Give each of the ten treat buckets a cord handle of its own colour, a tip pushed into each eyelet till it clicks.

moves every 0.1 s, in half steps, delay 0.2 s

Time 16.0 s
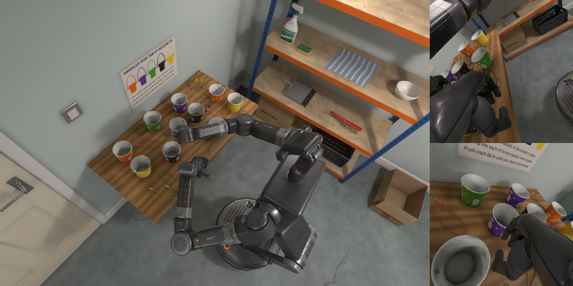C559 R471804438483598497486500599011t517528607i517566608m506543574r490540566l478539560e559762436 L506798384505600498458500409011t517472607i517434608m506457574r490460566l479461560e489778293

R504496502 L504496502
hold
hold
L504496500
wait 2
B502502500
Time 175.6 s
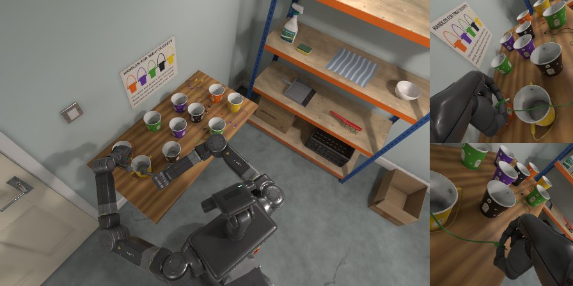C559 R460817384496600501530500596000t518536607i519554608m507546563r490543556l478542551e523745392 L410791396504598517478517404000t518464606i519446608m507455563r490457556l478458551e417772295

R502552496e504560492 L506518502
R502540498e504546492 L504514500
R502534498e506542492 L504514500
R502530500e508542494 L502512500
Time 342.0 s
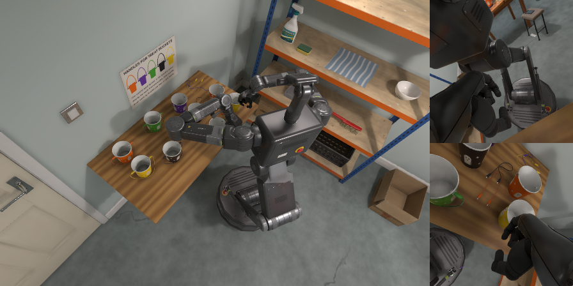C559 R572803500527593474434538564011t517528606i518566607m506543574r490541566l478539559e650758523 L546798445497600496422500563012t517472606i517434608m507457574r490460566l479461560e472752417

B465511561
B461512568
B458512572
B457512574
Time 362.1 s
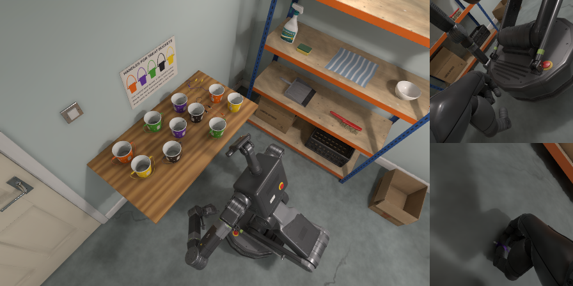C559 R627999465496599489519512597000t518535606i519555608m506543571r490541563l479540556e635912442 L525934362508600503408508461012t517472606i517434608m507457574r490460566l479461560e502856285

hold
Rm500500497r500501497l500501498
R500498500t500508496i501492495
R500496500t501513493i502487492m500501498
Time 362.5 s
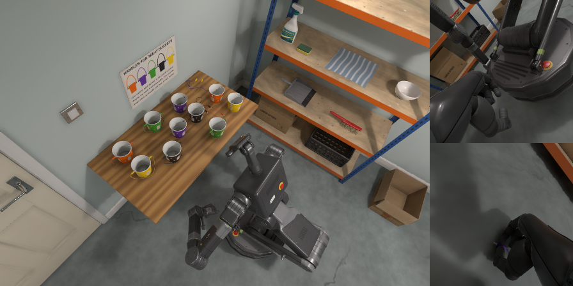C559 R627999465496599489519512597000t518535606i519555608m506543568r490541560l479540554e635912442 L525934362508600503408508461012t517472606i517434608m507457574r490460566l479461560e502856285

R502490500t502514492m500501498r500501498l500501499
R502486500i503486491m500501498l500501498
R502478502m500501498r500501498
R502468504t501514492
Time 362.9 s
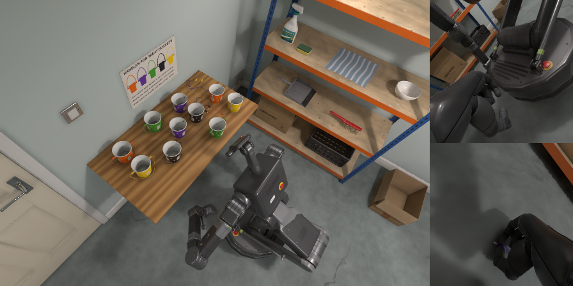C559 R627999465496599489519512597000t518535606i520554608m506544564r490542557l478542552e639911443 L525934362508600503408508461012t517472606i517434608m507457574r490460566l479461560e502856285

R504456506r500501499
R506446508e574466529
R504436512500498500500e573460537
R500426516500494500500
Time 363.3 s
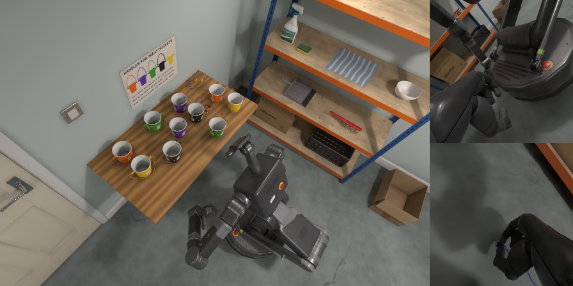C559 R628999466496599489519512597000t518535606i519554608m506545563r490543556l478542551e652906447 L525934362508600503408508461012t517472606i517434608m507457574r490460566l479461560e502856285

R490418520502488500500
R482412524502484502500
R475408530502480502500e547446557
R469402533502478500500e539444565
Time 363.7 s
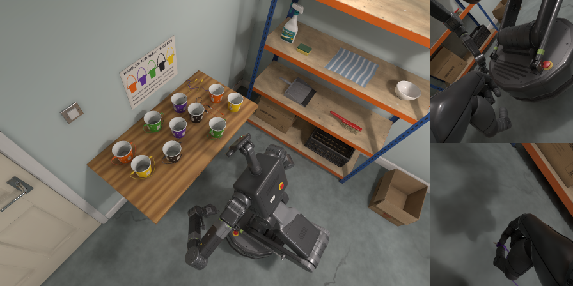C559 R627999470497599489514511598000t518535606i519554608m506545563r490543556l478542551e662899453 L525934362508600503408508461012t517472606i517434608m507457574r490460566l479461560e502856285

R467400535502476500500e531442565
R467402533502476500500e525442564
R467400535504476500500e519438564
R467400535504476500500e513438564
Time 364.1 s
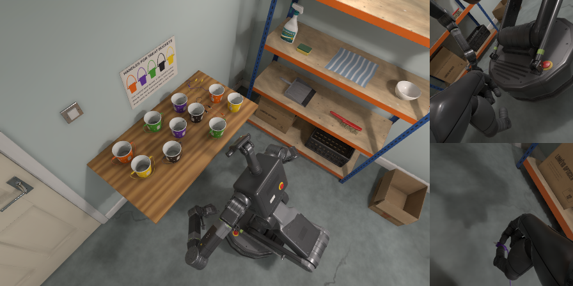C559 R621997476499600490499510600000t518535606i519554608m506545563r490543556l478542551e671888464 L525934362508600503408508461012t517472606i517434608m507457574r490460566l479461560e502857285

R467400537502476500500e509434564
R467402535502476500500e503432564
R469408533502478500500
R472420526502480500500
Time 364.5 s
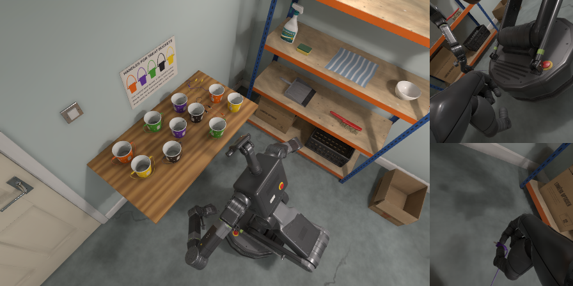C559 R614977483501600492483508598000t518535606i519554608m506545563r490543556l478542551e674876477 L525935362508600503408508461012t517472606i517434608m507457574r490460566l479461560e502857285

R480438522502484500500
R486456514502490500500
R492476508500494500500
hold
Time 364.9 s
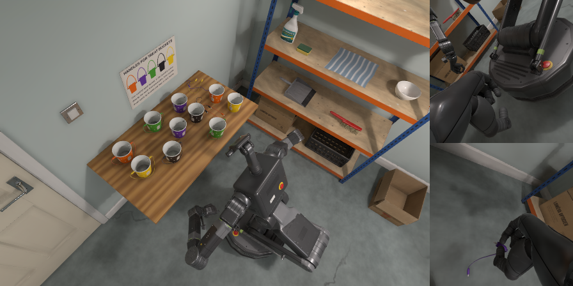C559 R610963488502600494471507595000t518535606i519554608m506545563r490543556l478542551e674864487 L525934362508600503408508461012t517472606i517434608m507457574r490460566l479461560e502856285

hold
hold
hold
hold
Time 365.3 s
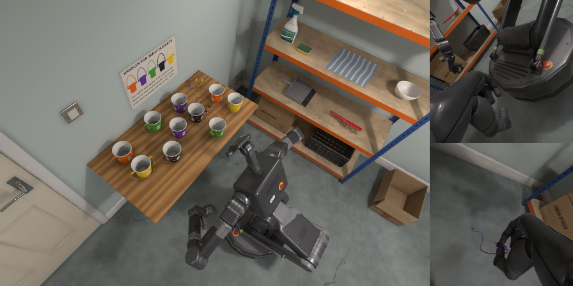C559 R609961488502600493469507595000t518535606i519554608m506545563r490543556l478542551e673861489 L525934362508600503408508461012t517472606i517434608m507457574r490460566l479461560e502856285

hold
R500496500
R500490500502500502500 L500492500
R498482502e510490488 L498482500502500502500e508490498
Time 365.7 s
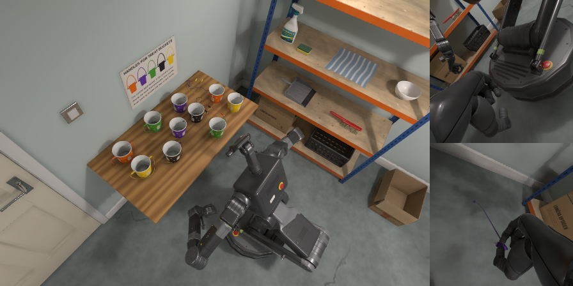C559 R609961488502600493469507595000t518535606i519554608m506545563r490543556l478542551e673861489 L525934362508600503408508461012t517472606i517434608m507457574r490460566l479461560e502856285

R498472502e516484476 L498472500e514482498
R498462502e519476470 L500462500e518476498
R500456500500500502500e519472470 L502458500e520472500
R498448500e519466470 L500450500e520466498
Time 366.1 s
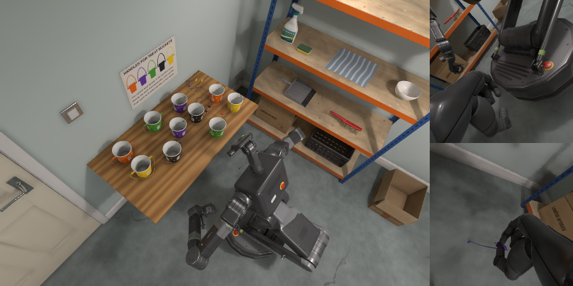C559 R608957489501600494469506595000t518535606i519554608m506545563r490543556l478542551e675859487 L525930363507600504408508461012t517472606i517434608m507457574r490460566l479461560e503854285

R500442502e520460472 L500442500500500502500e518460498
R502446500e516464474 L500446500e518460498
R500450500502500500500e514466474 L500450500e518462500
R500454500e512470472 L500456500e518464502
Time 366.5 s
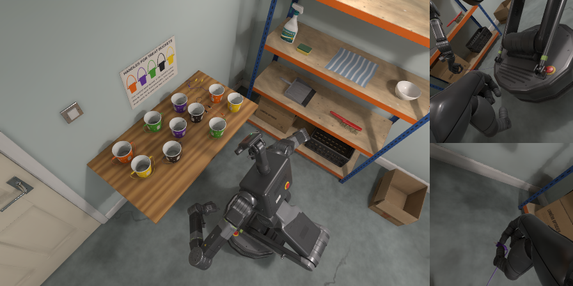C559 R608947489500600494469505595000t518536606i519554608m506545563r490543556l478542551e679852481 L525920363506600505408507461012t517472606i517434608m507457574r490460566l479461560e507847284

R500454500e512468474 L500454498e518464500
R500458498e510468476 L502458498e518464502
R500452498e510466476 L502452500e518460500
R502452498e510464476 L502452500e516460502
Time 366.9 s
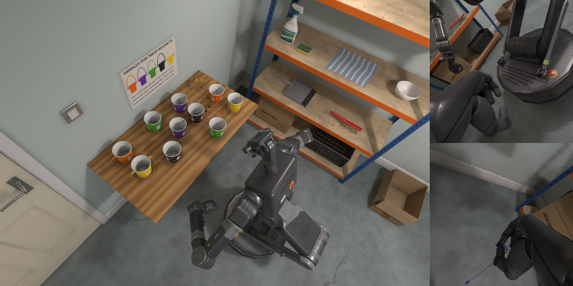C559 R608937489500600495469505595000t518536606i519554608m506545563r490543556l478542551e681846476 L525911363506600504408507461012t517472606i517434608m507457574r490460566l479461560e510840284

R502452500e510464478 L500450500e516460502
R500454500e508466478 L500454500e516462502
R500456500e506466478 L500456500e514462502
R502456498e506466480 L500456498e514460502
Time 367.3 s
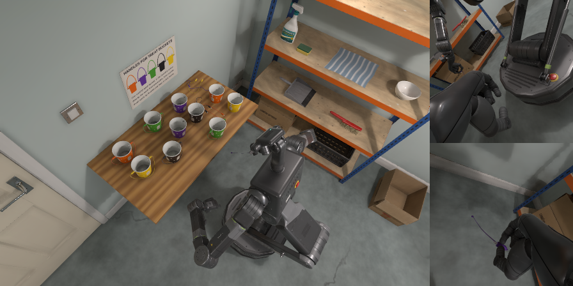C559 R608928489500600495469505595000t518536606i519554608m506545563r490543556l478542551e683839471 L525902363506600504408507461012t517472606i517434608m507457574r490460566l479461560e513832284

R502456500e506466480 L500456498e514460502
R500456500e506466480 L500456500e512460504
R500454500e506466480 L502454500e512460504
R500454498e504466482 L502456500e512460504
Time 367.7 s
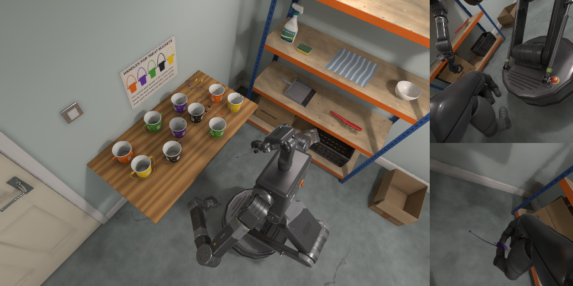C559 R608920489500600495469505595000t518536606i519554608m506545563r490543556l478542551e684832467 L525893363506600505408507461012t517472606i517434608m507457574r490460566l479461560e516824284

R502454498e504464482 L500456498500500498500e512460502
R502454500498500498500e504464482 L500454500e512460504
R500454500e504466482 L500452500e512460504
R500456500t501513493i503486490m500500499e502466482 L500454500e510460502
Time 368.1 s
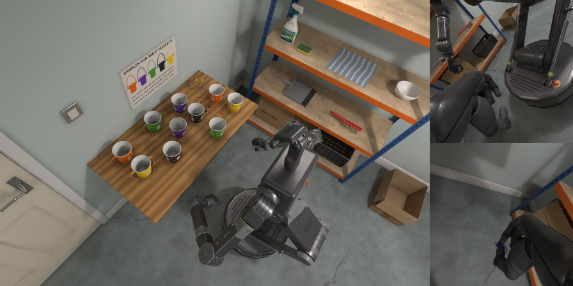C559 R608911489500600495469505595000t518536606i519554608m506545563r490543556l478542551e685825463 L525885363507600504408508461012t517472606i517434608m507457574r490460566l479461560e519816285

R500458500e504466482 L500458500e510462504
R500456500e504466482 L500456500e510460504
R502456500e504466482 L502456500e510460504
R500458498e502466480 L500458500498500500500e510462504
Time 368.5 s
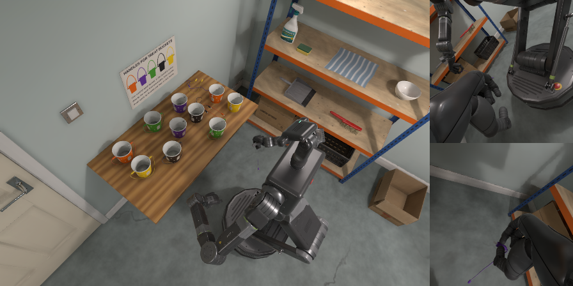C559 R608901489501600494469506595000t518536606i519554608m506545562r490543556l478542551e686816459 L525875363507600505408508461012t517472606i517434608m507457574r490460566l479461560e521806286

R500456498e502468480 L500458500e510462504
R500456500e502468478 L500456500e510462504
R500460500e500470476 L500460500e510462502
R500466500500500498500e498472474 L500466500500500498500e512464506
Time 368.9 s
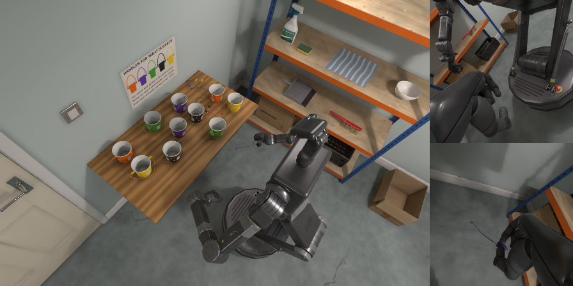C559 R608894488501600494469506595000t518536606i519554608m506545562r490543556l478542551e686811456 L525867362507600504408508461012t517472606i517434608m507457574r490460566l479461560e523800286

R500476498e496482474 L500474500e510474506
R500484500e500494476 L500484500e508486502
R500494500e502504482 Le504498500
Re502504490
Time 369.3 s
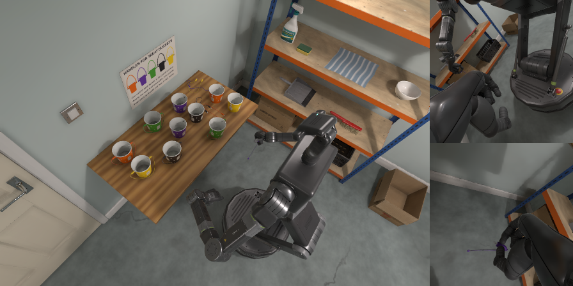C559 R609888488502600494469506595000t518536606i519554608m506545562r490543556l478542551e686806451 L526861362508600504408508461012t517472606i517434608m507457574r490460566l479461560e525794287

hold
hold
hold
hold
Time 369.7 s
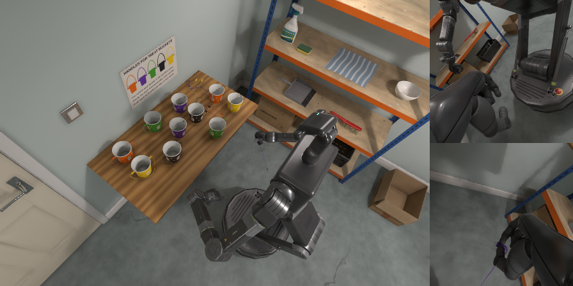C559 R609888488502600494469506595000t518536606i519554608m506545562r490543556l478542551e686807449 L526861362508600504408508461012t517472606i517434608m507457574r490460566l479461560e525793287

hold
hold
hold
hold
